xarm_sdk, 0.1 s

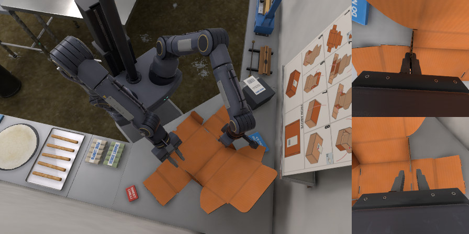R 516 -143 113, 63 7 -78, 7 -100 -4, 28. L 581 87 62, -4 -2 -100, 2 -100 2, 2. Base. Camera 649 -256 948, -32 26 -91, 66 75 -2
right.set_servo_cartesian([515.5, -142.6, 112.9, -177.2, -39.0, 2.2])
right.set_gripper_position(214)
left.set_servo_cartesian([581.3, 86.6, 62.1, 178.8, 2.6, 1.3])
left.set_gripper_position(16)
base.move(0.0, 0.0, 0.0)

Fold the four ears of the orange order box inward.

right.set_servo_cartesian([450.5, -145.3, 109.1, -177.5, -32.7, 1.9])
left.set_servo_cartesian([581.7, 86.6, 61.5, 178.9, 2.2, 1.2])
left.set_gripper_position(0)
base.move(0.1, -0.1, 0.0)
